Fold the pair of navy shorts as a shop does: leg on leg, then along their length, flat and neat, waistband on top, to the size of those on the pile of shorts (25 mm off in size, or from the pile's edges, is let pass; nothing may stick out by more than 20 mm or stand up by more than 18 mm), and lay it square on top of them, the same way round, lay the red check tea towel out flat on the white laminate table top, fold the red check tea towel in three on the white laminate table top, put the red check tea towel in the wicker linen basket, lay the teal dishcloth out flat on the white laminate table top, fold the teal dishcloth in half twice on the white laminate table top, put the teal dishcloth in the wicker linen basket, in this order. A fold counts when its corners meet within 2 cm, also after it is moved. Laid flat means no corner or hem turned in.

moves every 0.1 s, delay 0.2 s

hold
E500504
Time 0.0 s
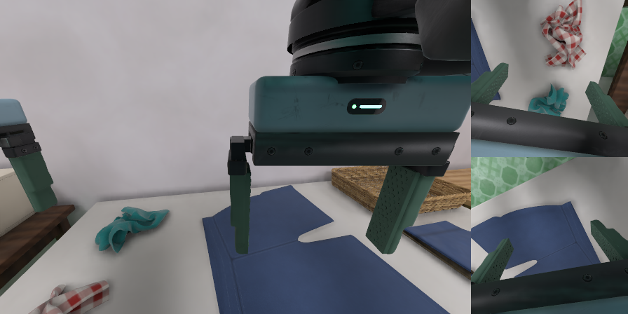C520 R517531277501600500400501500110e588505273 L424534294501600500400501500110e373515249 E500520

E500511
E500515
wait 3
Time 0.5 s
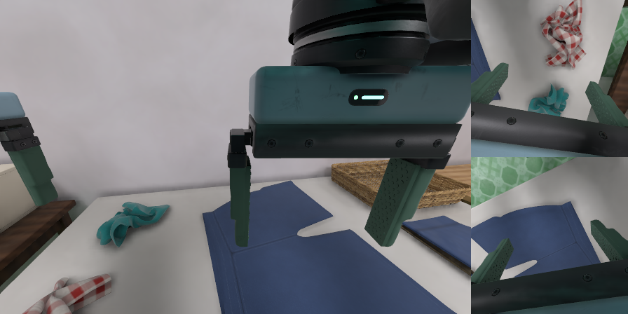C522 R517531277501600500400501500110e588504273 L424533294501600500400501500110e373514249 E500522

hold
hold
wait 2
R509500502500501500500
R518501505
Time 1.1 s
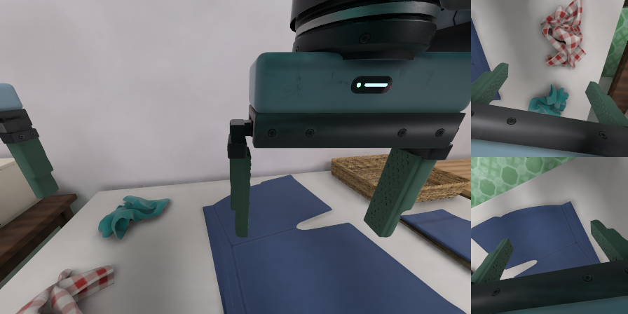C523 R517530277501600500400501500110e588503273 L424533294501600500400501500110e373514249 E500523

R529501508500502500500
R537502510500504500500
R541502511500504500500e533511489
R541502511500503500500e532511487
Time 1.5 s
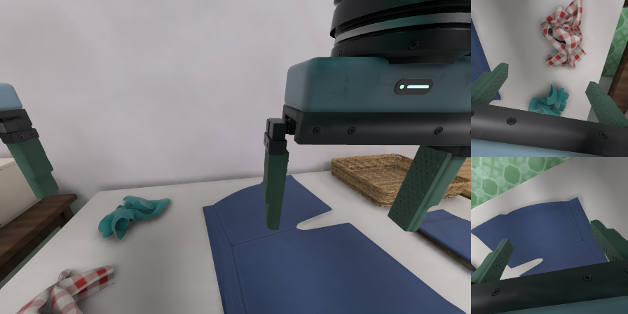C523 R526530279501600500400501503110e594506272 L424533294501600500400501500110e373514249 E500523

R540501510500503500500e530512487
R540501510500504500500e529510484
R541501511500504500500e529504478
R541502511500504500500e527501475
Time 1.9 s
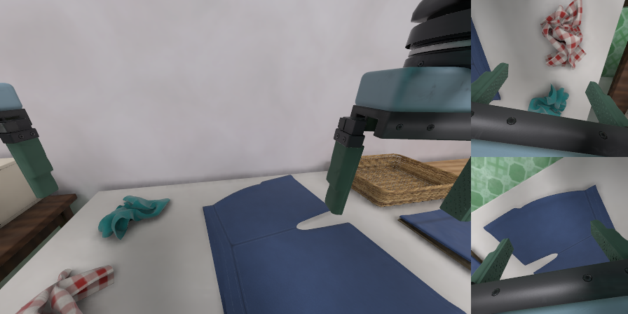C523 R542531283500600500400500507110e608511267 L424533294501600500400501500110e373514249 E500523

R540502510501503500500e524501475
R540502510501503499500e522502475
R540501511500504499500e519501476
R541501511500504500500e517500476
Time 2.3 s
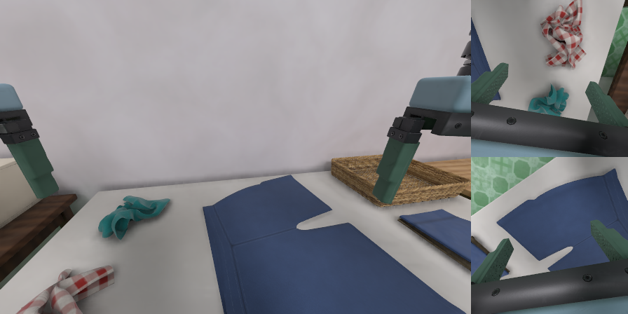C523 R562532288500600500401500513110e620513257 L424533294501600500400501500110e373514249 E500523

R540502511501503500500e515502479
R528502508501502500500e510504487
R511502504e504502495
R501501501
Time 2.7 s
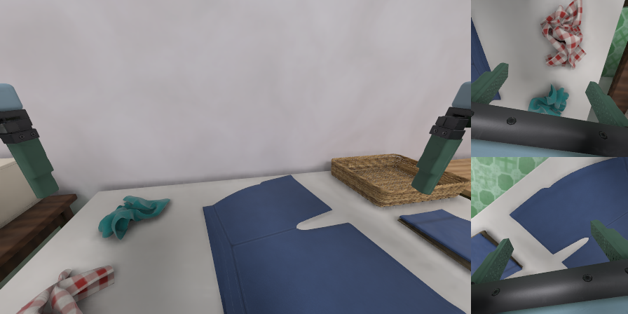C523 R579533293500600500402500518110e627514247 L424533294501600500400501500110e373514249 E500523

hold
hold
E500503
E500519
E500548
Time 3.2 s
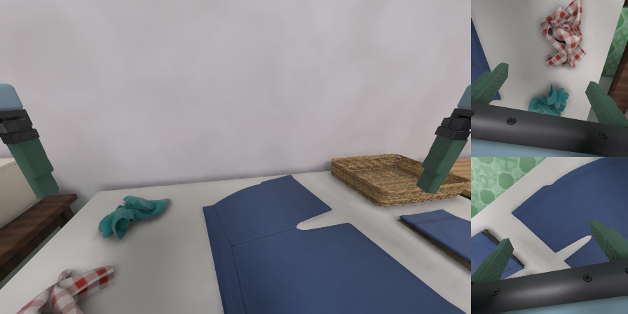C523 R580533293500600500402500518110e629514246 L424533294501600500400501500110e373514249 E500523

E500580
E500600
E500600
E500579
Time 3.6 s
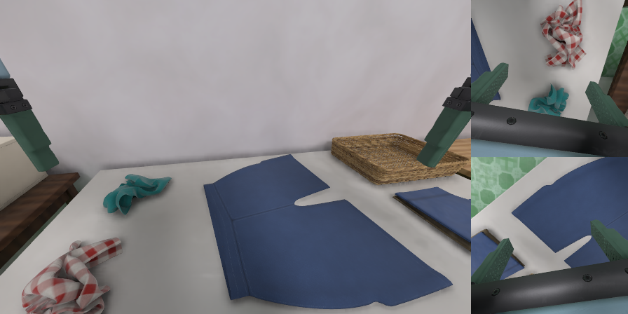C532 R580530294500600500402500519110e628510246 L424529295501600500400501501110e373510250 E500533

hold
hold
hold
hold
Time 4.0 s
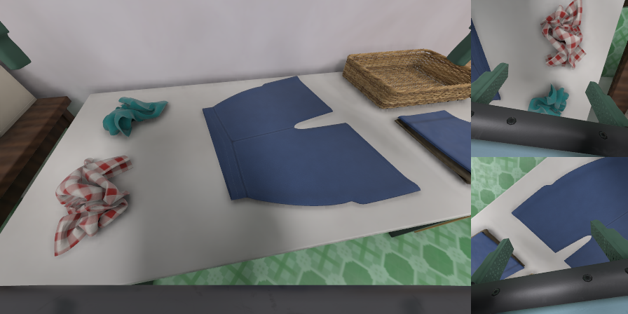C553 R580522298500600500402500519110e628503250 L424521300501600500400501501110e373502255 E500553

hold
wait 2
E495500
E474497
E443493
